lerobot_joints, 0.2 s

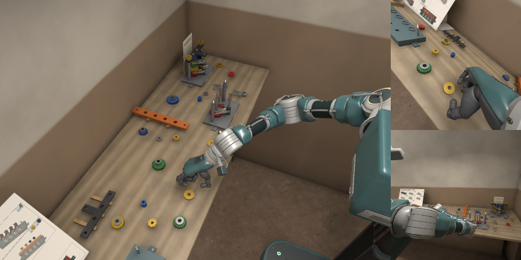R joints 48 27 -65 102 34 -65 51, 534 59 38, -6 19 -98, 94 34 1, 26, tips 16 18 107, 16 76 108, 7 43 74, -10 40 66, -22 40 59. Torso joints 752. Base. Camera 320 546 924, 27 -62 -74, -92 -39 0
{"j1.pos": 47.6, "j2.pos": 27.2, "j3.pos": -65.4, "j4.pos": 102.2, "j5.pos": 34.2, "j6.pos": -64.9, "j7.pos": 50.7, "grip.pos": 28, "thumb_x.pos": 16.1, "thumb_y.pos": 18.1, "thumb_z.pos": 106.7, "index_x.pos": 16.2, "index_y.pos": 75.7, "index_z.pos": 107.8, "middle_x.pos": 6.5, "middle_y.pos": 43.3, "middle_z.pos": 73.9, "ring_x.pos": -9.8, "ring_y.pos": 40.2, "ring_z.pos": 66.0, "little_x.pos": -21.6, "little_y.pos": 39.6, "little_z.pos": 59.0, "t1.pos": 752.0, "forward.pos": 0.0, "left.pos": 0.0, "turn_left.pos": 0.0}

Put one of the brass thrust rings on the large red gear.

{"j1.pos": 46.9, "j2.pos": 27.2, "j3.pos": -65.5, "j4.pos": 101.8, "j5.pos": 33.3, "j6.pos": -63.8, "j7.pos": 50.8, "grip.pos": 28, "thumb_x.pos": 16.3, "thumb_y.pos": 18.2, "thumb_z.pos": 107.4, "index_x.pos": 16.4, "index_y.pos": 74.9, "index_z.pos": 108.2, "middle_x.pos": 6.6, "middle_y.pos": 43.3, "middle_z.pos": 74.0, "ring_x.pos": -9.8, "ring_y.pos": 40.2, "ring_z.pos": 65.8, "little_x.pos": -21.4, "little_y.pos": 39.5, "little_z.pos": 59.1, "t1.pos": 752.0, "forward.pos": 0.0, "left.pos": 0.0, "turn_left.pos": 0.0}
